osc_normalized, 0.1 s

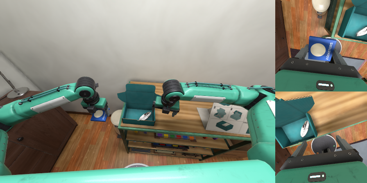R 423 -169 194, 13 -5 -99, -31 -95 1, 105. L 434 199 192, 1 0 -100, -14 -99 0, 84. Base. Camera 136 -4 662, 71 -3 -71, -5 -100 0

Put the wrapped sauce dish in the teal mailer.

[0.076, -0.167, -0.008, -0.005, -0.024, 0.062, -1.00, 0.000, 0.000, 0.000, 0.000, 0.000, 0.000, -0.48, 0.000, 0.000, 0.001]
